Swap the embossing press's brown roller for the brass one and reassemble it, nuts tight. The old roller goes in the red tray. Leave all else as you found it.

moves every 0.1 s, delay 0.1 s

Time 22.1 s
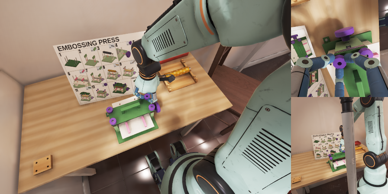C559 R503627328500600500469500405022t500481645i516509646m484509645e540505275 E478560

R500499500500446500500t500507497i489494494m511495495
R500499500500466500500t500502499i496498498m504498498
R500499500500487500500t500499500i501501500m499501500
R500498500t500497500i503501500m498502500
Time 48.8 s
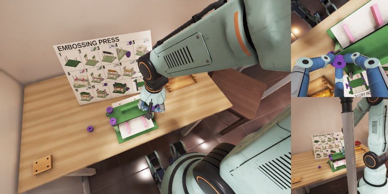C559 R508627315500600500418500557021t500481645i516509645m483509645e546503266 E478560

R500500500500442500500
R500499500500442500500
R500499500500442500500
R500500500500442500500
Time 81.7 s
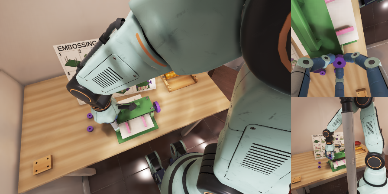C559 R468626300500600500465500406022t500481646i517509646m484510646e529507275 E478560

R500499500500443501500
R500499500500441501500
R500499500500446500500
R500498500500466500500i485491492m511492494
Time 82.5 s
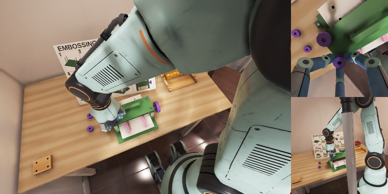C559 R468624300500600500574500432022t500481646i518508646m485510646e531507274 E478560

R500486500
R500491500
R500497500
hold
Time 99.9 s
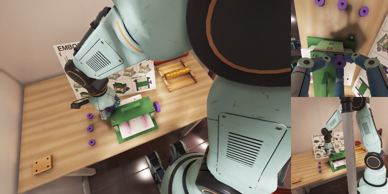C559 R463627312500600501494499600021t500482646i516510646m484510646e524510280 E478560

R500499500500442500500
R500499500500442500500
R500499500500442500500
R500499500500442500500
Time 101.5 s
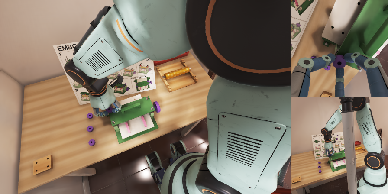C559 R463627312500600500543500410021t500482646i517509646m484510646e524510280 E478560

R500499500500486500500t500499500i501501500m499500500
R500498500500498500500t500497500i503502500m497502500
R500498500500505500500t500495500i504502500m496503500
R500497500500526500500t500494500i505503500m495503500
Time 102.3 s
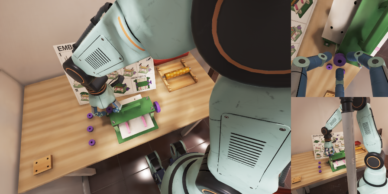C559 R463625312500600500516500401036t500474647i522513646m477513646e524510279 E478560

R500500500500559500500
R500501500500558500500
R500500500500557500500
R500500500500558500500
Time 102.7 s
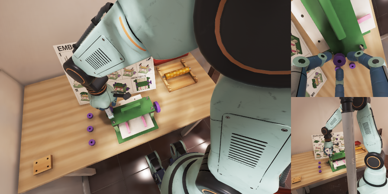C559 R463625312500600500434500425037t500474647i522513646m477514646e525510279 E478560

R500500500499558500500
R500500500499558500500
R500500500500558500500
R500500500500558500500
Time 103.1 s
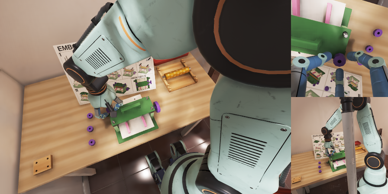C559 R463625312500600500400500503037t500474647i523513646m477514646e525510279 E478560

R500500500500557500500
R500500500500558500500
R500500500500558500500
R500500500500558500500
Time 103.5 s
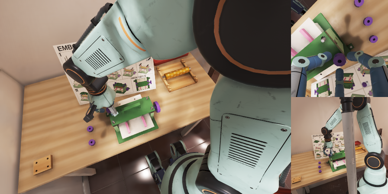C559 R463625312500600500438500579037t500474647i522513646m477514646e525510279 E478560

R500500500500559500500
R500500500500558500500
R500500500500558500500
R500500500500559500500
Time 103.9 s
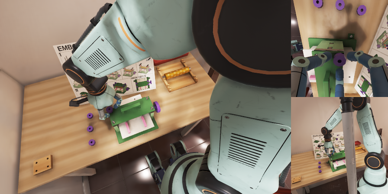C559 R463625312500600500521500598037t500474647i522513646m477514646e524510279 E478560

R500500500500559500500
R501502499500557500500m497499501
R500503500500558500500t500506500i496498501m504497501
R500503500500558500500t500502500i499499500m501499500
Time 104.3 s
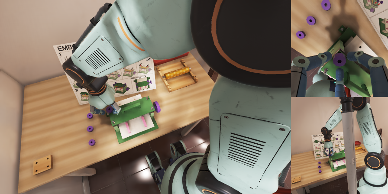C559 R463626312501600500589500545036t500474647i523513646m477513646e524510279 E478560

R500503500500554500500t500506498i493496497m507496497
R500502500500533500500t500505500i495497500m505497500
Ri497498501m503498501
Rt500499500i501501500m499500500
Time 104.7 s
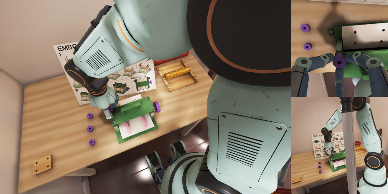C559 R463627312500600500597500474025t500480646i518510645m482510646e524510280 E478560

Rt500504497i494497496m506496496
Rt500509495i488493493m512493493
Rt500511495i486492492m515492492
R500499500501496500500i487492493m514493493
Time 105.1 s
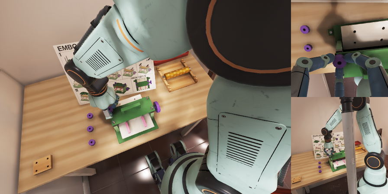C559 R463627312500600500596500473023t500481645i517510645m483509645e524510280 E478560

R500499500501476500500m513493493
R500498500500454500500
R500498500500443500500
R500499500500442500500
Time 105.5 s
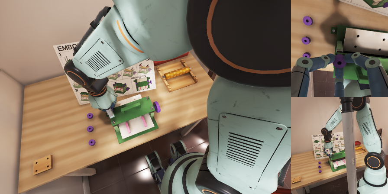C559 R463627312500600500600500509022t500481645i516510645m483509645e524510280 E478560

R500498500500442500500
R500498500500442500500
R500499500500442500500
R500498500500442500500
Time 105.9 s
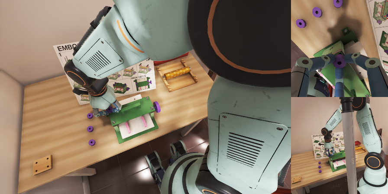C559 R463627312500600501556499583022t500481645i516510645m483509645e524510280 E478560

R500498500500442500500
R500499500500442500500
R500498500500441500500
R500498500500441500500
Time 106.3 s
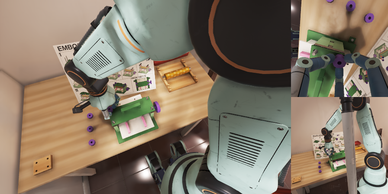C559 R463627312500600501473499596022t500481645i516510645m483509645e524510280 E478560

R500499499500442500500
R500498499500442500500
R500498500500442500500
R500499500500442500500
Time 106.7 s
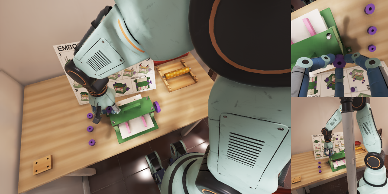C559 R463627312500600500408500540022t500481645i516510645m483509645e524510279 E478560

R500498499500442500500i488491493m514494493
R500498500500443500500
R500499500500441500500
R501498500501442500500
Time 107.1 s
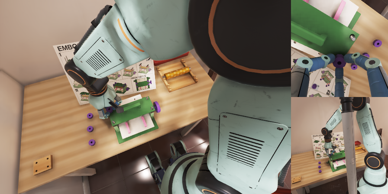C559 R463627312500600500411500455022t500481645i516510645m484509645e524510280 E478560

R501498500501442500500
R500499500500442500500
R500498500500441500500
R501498500500441500500
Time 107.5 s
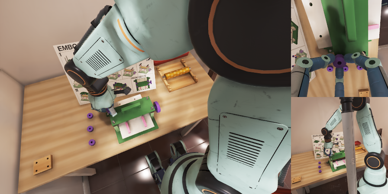C559 R463627312500600500478500403022t500481645i516510645m484509645e524510280 E478560

R501499500500443500500
R500500500500447500500
R500498500500466500500
R500495500
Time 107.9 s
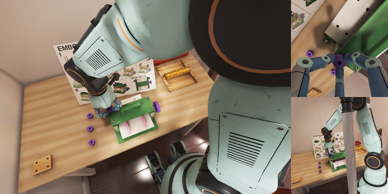C559 R463626312500600500559500419022t500481645i516509645m484510645e524510280 E478560

R500492500t500507497i490493495m511494495
R500489500500500500500t500505498i492495496m508496496
R500487500
R501487500
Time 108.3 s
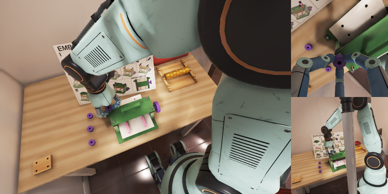C559 R463623312500600500568500426022t500481645i517509645m484510645e526509279 E478560

R500491500
hold
hold
hold
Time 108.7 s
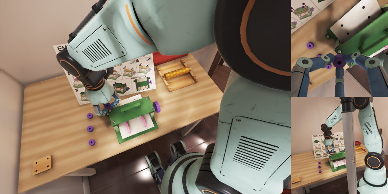C559 R463619312500600500568500426022t500481646i517509645m484510645e527509278 E478560

R480504498500524500500
R461509495500549500500
R456518495500556500500t500507497i491495495m509495495
R460526495500557500500t500508497i489494495m510494495
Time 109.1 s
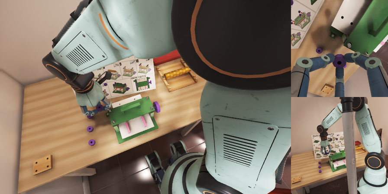C559 R452622311500600500527500404022t500481646i517509645m484510645e521511280 E478560

R463529495500557500500t500509496i487493494m512493494
R462530495500558501500t500510496i487493493
R462530496500558501500
R463530496500558500500
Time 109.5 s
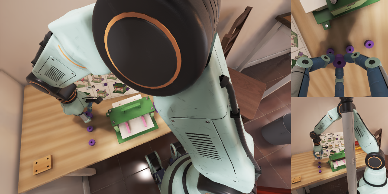C559 R435635309500600500444500417022t500481646i516509645m484509645e504521284 E478560

R463529496500557500500
R464530496501558501500
R473528497501558501500
R484524498500553501500
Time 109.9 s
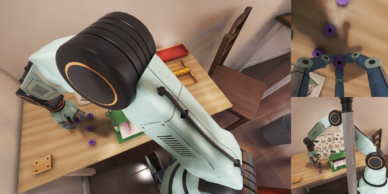C559 R420648308501600500401501490022t500481646i516509645m484509645e489534286 E478560

R493517499500533501500
R499511500500512501500t500507496i490494495m509495495
R500505500t500503499i497498499m503498499
Rt500499500i501501500m499501500
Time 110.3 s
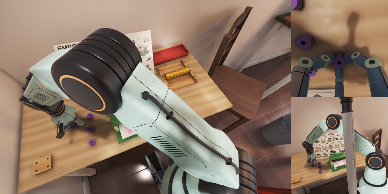C559 R417655307500600500405500531022t500481645i516509645m484509645e484540287 E478560

R500500500t500497500i503502500m497502500
Rt500495500i504502500m496502500
Rt500492501i507504501m493504501
hold
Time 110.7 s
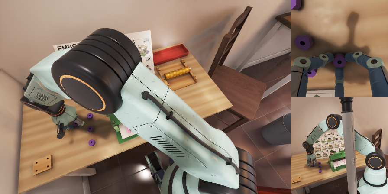C559 R417655307500600500405500530030t500476646i520511645m480511645e484540287 E478560

hold
hold
Rt500499500
hold
Rm499501501
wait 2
R500491500
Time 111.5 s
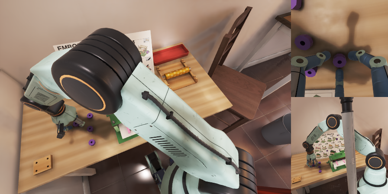C559 R417655307500600500405500530042t500471647i525514646m474515647e484540287 E478560

R502480501500501500500
R510474501500507500500
R519473502500513500500
R530469504500516500500
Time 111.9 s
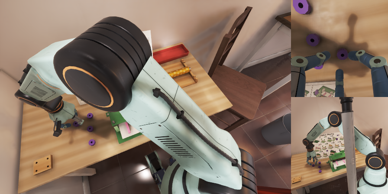C559 R420646308500600500407500537043t500471647i525514646m474515647e488535286 E478560

R540466505500517499500
R545465506500517499500
R545465506500516499500
R546466506500516499500
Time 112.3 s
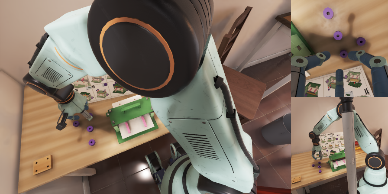C559 R437631310499600501419499559043t500471647i525514646m474515647e503521284 E478560

R549467506499517499500
R551473506499517499500
R553478506500517499500
R555484507500517499500
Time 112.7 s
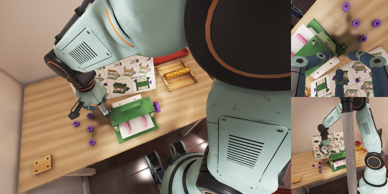C559 R459618312499600500437499578043t500471647i525514646m474515647e523510279 E478560

R556490507500517499500
R550498506500516499500
R540504505500515499500
R522504503500510499500
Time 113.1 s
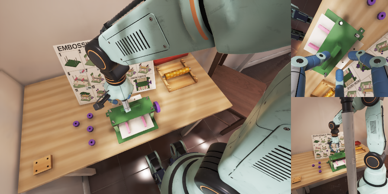C559 R481615315499600501458499591043t500471647i525514646m474515647e539505271 E478560

hold
hold
hold
R500509501499500499500
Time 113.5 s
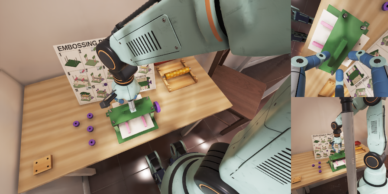C559 R485616315500600501464499593043t500471647i525514646m474515647e542504269 E478560

R500517502t500506500i495498501m506496500
R500518501500500499500t500512500i490495501m511493500
R500515500t500512500i490494500m511493500
R500508500t500512500i488493499m511494499
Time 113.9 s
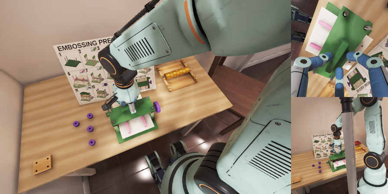C559 R485622315501600500464501593028t500478647i519511647m481511647e539505272 E478560

R500503500t500501499i497498498m503499498
Rt500503496i496498496m504497495
Rt500505495i496496495m505496495
Ri497497497m503496497
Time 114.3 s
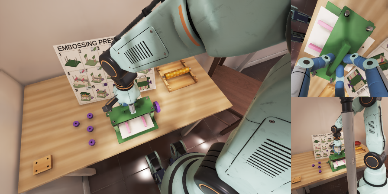C559 R485624315501600500464500593017t500481646i513508645m488508645e537505273 E478560

R500499500t500508498i496496499m504496499
R500496500t500508498i497496499m503495499
R500493500
R500491500i497495498
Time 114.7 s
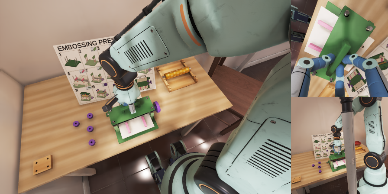C559 R485623315501600500464500593015t500482646i512508645m488508645e538505273 E478560

R500490500
R500489500
R500488500
R500487500t500509496i498495498m502494498
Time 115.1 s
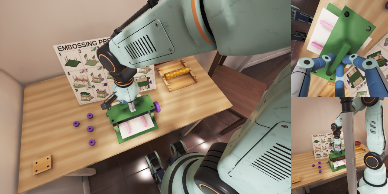C559 R485618315501600500464500593015t500482646i511508645m488508645e540505271 E478560

R500487500t500507497i495496497m506496497
R500491500
hold
hold
